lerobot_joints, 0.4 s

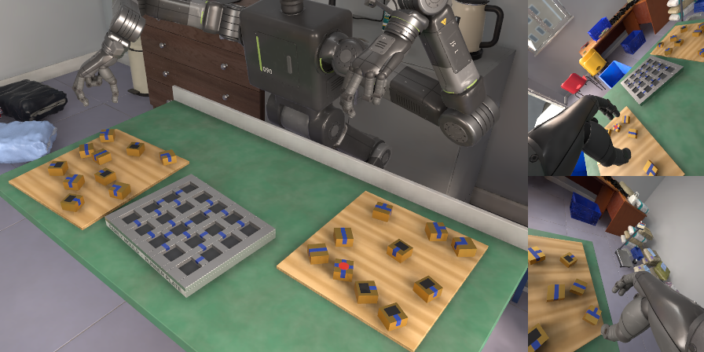R joints 119 54 -99 114 66 -96 96, 516 -279 134, 0 0 -100, 78 -63 0, 62, tips 15 8 124, 24 82 126, 6 86 125, -10 40 66, -22 39 60. L joints 37 80 35 119 99 -114 22, 315 417 285, 1 -2 -100, -99 15 -1, 61, tips 15 -8 124, 24 -82 126, 6 -86 125, -10 -40 66, -21 -39 59. Torso joints 183. Base. Camera 1071 874 704, -59 -57 -57, -69 72 0
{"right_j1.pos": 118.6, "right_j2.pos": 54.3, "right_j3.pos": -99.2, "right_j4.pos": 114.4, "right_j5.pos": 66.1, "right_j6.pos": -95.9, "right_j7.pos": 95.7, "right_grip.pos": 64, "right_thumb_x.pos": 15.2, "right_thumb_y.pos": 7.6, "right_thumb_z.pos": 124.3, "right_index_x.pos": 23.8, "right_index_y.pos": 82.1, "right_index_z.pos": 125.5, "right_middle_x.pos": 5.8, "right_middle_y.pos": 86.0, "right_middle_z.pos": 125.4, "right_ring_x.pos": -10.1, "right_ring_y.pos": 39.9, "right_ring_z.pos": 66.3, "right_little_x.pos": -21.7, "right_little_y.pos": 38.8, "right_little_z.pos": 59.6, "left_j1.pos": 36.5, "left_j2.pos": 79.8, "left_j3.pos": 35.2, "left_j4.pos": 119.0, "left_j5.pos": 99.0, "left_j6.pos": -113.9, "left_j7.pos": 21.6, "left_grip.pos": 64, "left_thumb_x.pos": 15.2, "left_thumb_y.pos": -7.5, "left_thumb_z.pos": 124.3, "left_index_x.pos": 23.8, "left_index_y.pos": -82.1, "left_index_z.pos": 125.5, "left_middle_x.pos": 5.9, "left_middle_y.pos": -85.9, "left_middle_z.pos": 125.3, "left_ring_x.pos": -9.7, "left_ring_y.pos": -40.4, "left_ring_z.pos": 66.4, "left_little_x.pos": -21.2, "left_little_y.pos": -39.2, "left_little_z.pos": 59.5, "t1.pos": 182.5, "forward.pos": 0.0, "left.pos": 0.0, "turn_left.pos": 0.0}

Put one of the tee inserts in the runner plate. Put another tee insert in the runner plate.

{"right_j1.pos": 117.0, "right_j2.pos": 54.4, "right_j3.pos": -100.1, "right_j4.pos": 114.9, "right_j5.pos": 64.5, "right_j6.pos": -94.7, "right_j7.pos": 96.9, "right_grip.pos": 51, "right_thumb_x.pos": 15.2, "right_thumb_y.pos": 14.5, "right_thumb_z.pos": 124.3, "right_index_x.pos": 23.8, "right_index_y.pos": 78.1, "right_index_z.pos": 125.5, "right_middle_x.pos": 5.8, "right_middle_y.pos": 78.5, "right_middle_z.pos": 125.4, "right_ring_x.pos": -10.2, "right_ring_y.pos": 40.0, "right_ring_z.pos": 66.7, "right_little_x.pos": -20.6, "right_little_y.pos": 38.7, "right_little_z.pos": 59.3, "left_j1.pos": 4.3, "left_j2.pos": 76.5, "left_j3.pos": 67.6, "left_j4.pos": 111.0, "left_j5.pos": 100.3, "left_j6.pos": -115.7, "left_j7.pos": 1.2, "left_grip.pos": 51, "left_thumb_x.pos": 15.2, "left_thumb_y.pos": -14.5, "left_thumb_z.pos": 124.3, "left_index_x.pos": 23.8, "left_index_y.pos": -78.1, "left_index_z.pos": 125.6, "left_middle_x.pos": 5.9, "left_middle_y.pos": -78.4, "left_middle_z.pos": 125.3, "left_ring_x.pos": -9.7, "left_ring_y.pos": -40.4, "left_ring_z.pos": 66.8, "left_little_x.pos": -21.0, "left_little_y.pos": -39.2, "left_little_z.pos": 59.3, "t1.pos": 182.5, "forward.pos": 0.1, "left.pos": 0.0, "turn_left.pos": 0.0}
